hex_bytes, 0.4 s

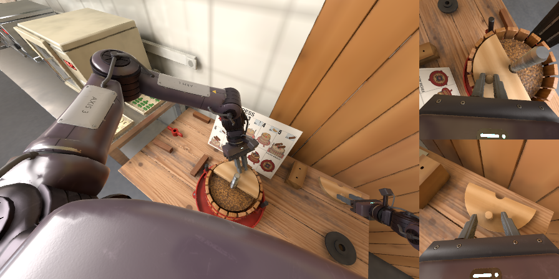R 653 709 164, -1 79 62, 100 0 2, 50. L 129 525 231, 24 85 -47, -90 1 -44, 17. Base. Camera 1477, 0 81 58, 100 0 0

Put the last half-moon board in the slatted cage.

7F88008A17FB7F981A8B57B780A87E800800800FF7800800800
